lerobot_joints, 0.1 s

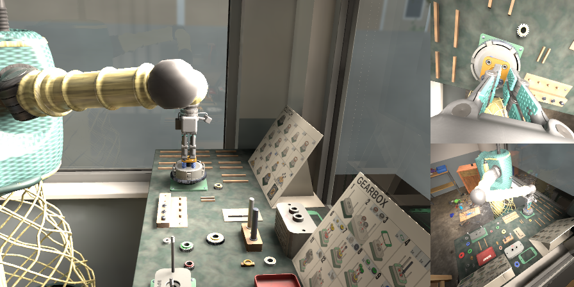R joints 113 63 59 127 -87 -77 88, 578 -283 134, -1 0 -100, -47 -89 1, 16. Torso joints 692. Base. Camera -70 -1436 640, 52 79 -33, 84 -54 3
{"j1.pos": 113.5, "j2.pos": 63.1, "j3.pos": 59.4, "j4.pos": 126.9, "j5.pos": -86.8, "j6.pos": -76.6, "j7.pos": 88.3, "grip.pos": 14, "t1.pos": 692.3, "forward.pos": 0.0, "left.pos": 0.0, "turn_left.pos": 0.0}

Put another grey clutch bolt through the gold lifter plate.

{"j1.pos": 114.7, "j2.pos": 65.3, "j3.pos": 59.0, "j4.pos": 128.3, "j5.pos": -86.6, "j6.pos": -77.7, "j7.pos": 87.6, "grip.pos": 19, "t1.pos": 692.3, "forward.pos": 0.0, "left.pos": 0.0, "turn_left.pos": 0.0}
